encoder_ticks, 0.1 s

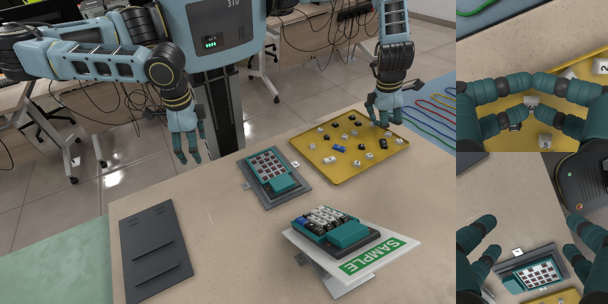R joints 115 64 -115 130 -83 81 89, 368 -214 135, 0 0 -100, -90 43 0, 70, tips 19 -43 131, 19 43 131, -19 43 131, -19 -43 131. L joints 94 68 -114 106 -104 73 21, 455 358 21, 6 16 -99, 93 -37 0, 0, tips 19 6 109, 19 -7 109, -19 -10 110, -19 10 110. Torso joints 699. Base. Camera 817 -248 543, -67 18 -72, 39 91 -13
3360,2774,738,3527,1105,2974,3056,70,19,-43,131,19,43,131,-19,43,131,-19,-43,131,3122,2816,746,3254,864,2880,2282,0,19,6,109,19,-7,109,-19,-10,110,-19,10,110,699,0,0,2048

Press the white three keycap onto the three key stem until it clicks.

3360,2774,737,3527,1104,2973,3056,70,19,-44,131,19,43,131,-19,43,131,-19,-43,131,3159,2806,747,3283,885,2916,2316,0,19,5,108,19,-5,108,-19,-7,108,-19,6,108,699,0,0,2048
